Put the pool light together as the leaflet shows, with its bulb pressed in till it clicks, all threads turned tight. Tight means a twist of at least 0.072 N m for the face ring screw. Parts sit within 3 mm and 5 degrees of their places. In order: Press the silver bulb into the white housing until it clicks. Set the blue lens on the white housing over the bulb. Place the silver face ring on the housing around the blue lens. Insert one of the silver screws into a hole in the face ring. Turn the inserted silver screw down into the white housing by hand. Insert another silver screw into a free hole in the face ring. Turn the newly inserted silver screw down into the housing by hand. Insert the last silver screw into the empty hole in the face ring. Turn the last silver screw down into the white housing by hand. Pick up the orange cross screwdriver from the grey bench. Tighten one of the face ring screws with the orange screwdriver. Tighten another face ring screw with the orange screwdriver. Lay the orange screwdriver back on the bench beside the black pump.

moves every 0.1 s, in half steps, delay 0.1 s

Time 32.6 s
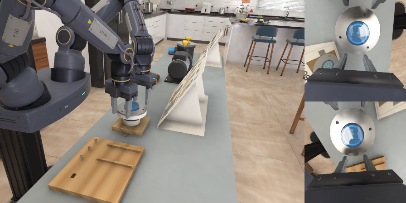C526 R479600432500600500586500449050e438494384 L496600461500600500414500551050e475496522

hold
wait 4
L498500500
hold
hold
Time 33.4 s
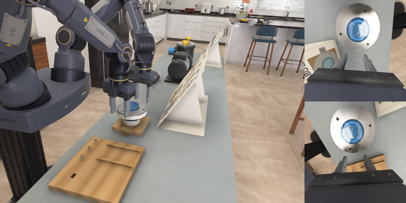C526 R478599430500600500586500449050e436493383 L497599463500600500414500551050e474496524

hold
R494476494500496500474 L496468502500498500500
R486456486500492500500 L494440510500490500500
R466456468500484498500 L484432540500460500500
R448474450500476500500 L474440570500428500500
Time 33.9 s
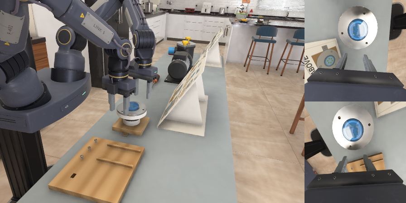C526 R477595429500600500587500451050e432491382 L497593464500600499412500548050e471493526

R440496442500470500500 L470444584500412500500
R444520442500468500500e450496468 L468446586500410502500
R452546448500470500500e476512468 L468444588500408502500
R460560460500474500500e502522472 L468444590502408500500
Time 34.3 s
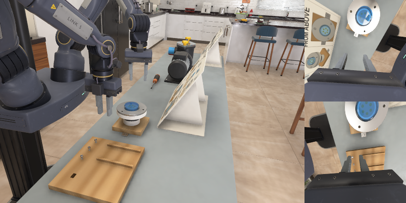C526 R465594417500600500595500470024e419486376 L491580480500600499400500491050e455480537

R474560476500482500500e520526480 L468444590502408500500
R486550488500490500500 L468442590500408502500
R494528498498496500500 L468446586500410502500
L470448582500414502500
